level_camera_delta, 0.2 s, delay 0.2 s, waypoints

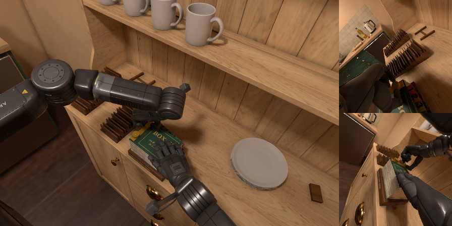R 12 662 309, -9 96 26, -34 -28 90, 30, tips 56 104 74, 27 144 97, 4 154 101, -18 145 98, -40 123 85. L -57 613 468, -1 100 0, 81 1 -58, 9, tips 18 -29 106, 18 -64 107, 6 -43 71, -10 -41 62, -21 -40 57. Base. Camera 726, 2 76 65, 100 -3 0

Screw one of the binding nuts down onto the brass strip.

R500512497492500498486t501500500i500498502m501478519r499499501l500500500 L500501501500574500491t501493498i502508497m500500496r500499496l500500498 B500500500
